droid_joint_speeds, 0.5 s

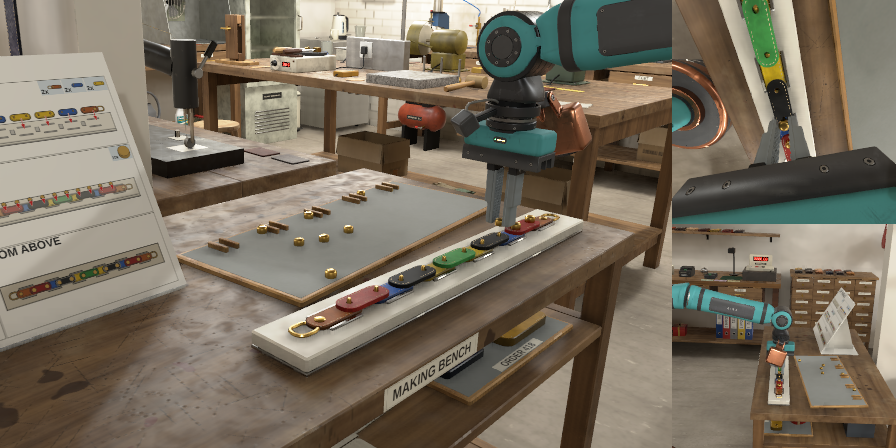R joints 17 3 99 0 78 92, 655 -181 60, 0 0 -100, 95 -32 0, 14. Camera 512 704 333, 38 -87 -32, -91 -41 2

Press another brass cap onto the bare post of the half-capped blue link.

[0.00, 0.01, 0.04, 0.00, -0.04, 0.00, 1.00]
